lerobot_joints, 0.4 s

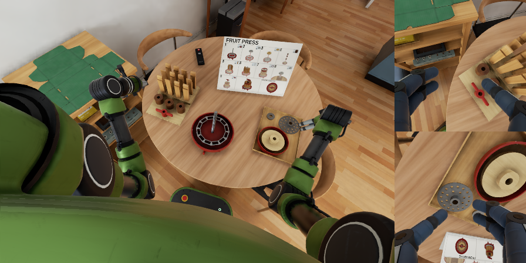R joints 18 14 94 -15 -68 -135, 613 -386 877, 23 15 -96, -55 84 0, 37, tips 0 -28 145, 12 27 146, -12 27 146. L joints 34 -2 130 33 -88 99, 488 439 999, 40 40 -82, 70 -71 0, 65, tips 0 41 145, 12 -41 147, -12 -41 147. Torso joints 635. Base. Camera 92 18 1619, 41 12 -90, 29 -96 0
{"right_j1.pos": 17.7, "right_j2.pos": 13.9, "right_j3.pos": 94.4, "right_j4.pos": -14.9, "right_j5.pos": -68.4, "right_j6.pos": -134.7, "right_grip.pos": 30, "right_thumb_x.pos": 0.0, "right_thumb_y.pos": -27.8, "right_thumb_z.pos": 145.3, "right_index_x.pos": 11.5, "right_index_y.pos": 26.5, "right_index_z.pos": 146.2, "right_middle_x.pos": -11.5, "right_middle_y.pos": 26.5, "right_middle_z.pos": 146.2, "left_j1.pos": 33.9, "left_j2.pos": -1.5, "left_j3.pos": 129.8, "left_j4.pos": 33.2, "left_j5.pos": -87.6, "left_j6.pos": 99.0, "left_grip.pos": 51, "left_thumb_x.pos": 0.0, "left_thumb_y.pos": 41.3, "left_thumb_z.pos": 145.1, "left_index_x.pos": 11.5, "left_index_y.pos": -40.5, "left_index_z.pos": 146.6, "left_middle_x.pos": -11.5, "left_middle_y.pos": -40.5, "left_middle_z.pos": 146.6, "t1.pos": 635.1, "forward.pos": 0.0, "left.pos": 0.0, "turn_left.pos": 0.0}

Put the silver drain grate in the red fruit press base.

{"right_j1.pos": 13.7, "right_j2.pos": 21.2, "right_j3.pos": 72.4, "right_j4.pos": -16.5, "right_j5.pos": -54.2, "right_j6.pos": -133.1, "right_grip.pos": 31, "right_thumb_x.pos": 0.0, "right_thumb_y.pos": -28.7, "right_thumb_z.pos": 145.4, "right_index_x.pos": 11.5, "right_index_y.pos": 27.4, "right_index_z.pos": 146.3, "right_middle_x.pos": -11.5, "right_middle_y.pos": 27.4, "right_middle_z.pos": 146.3, "left_j1.pos": 34.0, "left_j2.pos": -1.6, "left_j3.pos": 129.8, "left_j4.pos": 33.3, "left_j5.pos": -87.6, "left_j6.pos": 99.0, "left_grip.pos": 52, "left_thumb_x.pos": 0.0, "left_thumb_y.pos": 41.5, "left_thumb_z.pos": 145.1, "left_index_x.pos": 11.5, "left_index_y.pos": -41.3, "left_index_z.pos": 146.5, "left_middle_x.pos": -11.5, "left_middle_y.pos": -41.3, "left_middle_z.pos": 146.5, "t1.pos": 635.1, "forward.pos": -0.2, "left.pos": -0.1, "turn_left.pos": 0.0}
